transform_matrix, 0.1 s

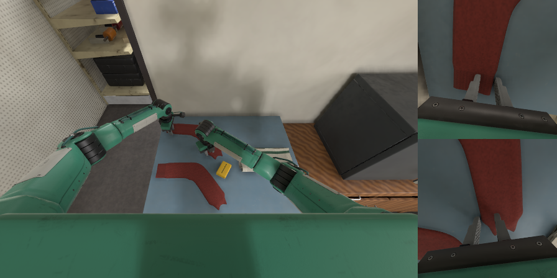R 561 -3 839, 6 -9 -99, 47 -87 10, 28. L 714 228 834, 9 -1 -100, -99 8 -9, 28. Base. Head 0 54. Camera 126 0 1570, 58 0 -81, 0 -100 0
right matrix: 0.879 0.473 0.058 0.561 0.477 -0.875 -0.087 -0.003 0.010 0.104 -0.995 0.839; gripper: 0.028
left matrix: -0.084 -0.993 0.088 0.714 -0.996 0.083 -0.015 0.228 0.007 -0.089 -0.996 0.834; gripper: 0.028
base: 0.000 0.000 0.000
head: 0.000 0.948

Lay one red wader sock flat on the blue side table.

right matrix: 0.879 0.474 0.057 0.562 0.477 -0.875 -0.087 -0.003 0.009 0.103 -0.995 0.839
left matrix: -0.084 -0.992 0.092 0.713 -0.996 0.083 -0.017 0.229 0.009 -0.093 -0.996 0.827
